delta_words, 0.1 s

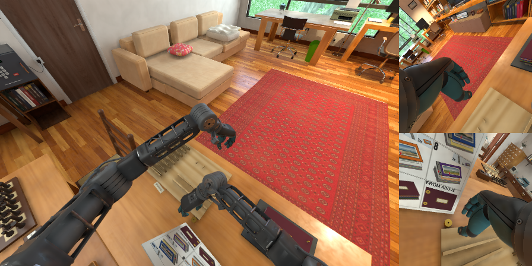R -35 739 189, 1 100 1, -95 1 -32, 35, tips 15 22 124, 24 71 125, 7 72 125, -10 40 66. L 108 538 401, -3 100 -1, -90 -3 -43, 20, tips 15 -29 125, 24 -64 126, 6 -65 125, -10 -41 66. Base. Camera 818, 0 75 66, 100 0 0

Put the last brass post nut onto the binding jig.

R right 1 down 4 near 2 tipnear 1 cw 3 open 1t500500500i500500500m500500500r500500500 L right 0t500500500r500500500 B500500500
